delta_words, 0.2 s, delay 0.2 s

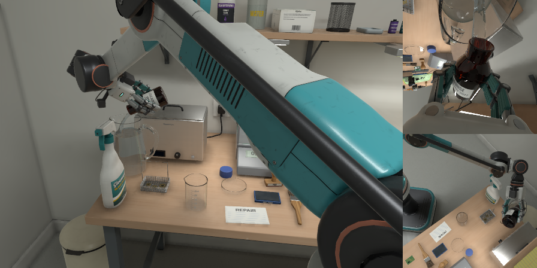R -174 311 962, 61 57 55, -32 -46 83, 69. Camera 583, 1 41 91, 100 -2 0

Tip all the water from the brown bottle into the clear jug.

R left 16 up 13 near 2 tipaway 2 tipright 12 close 15
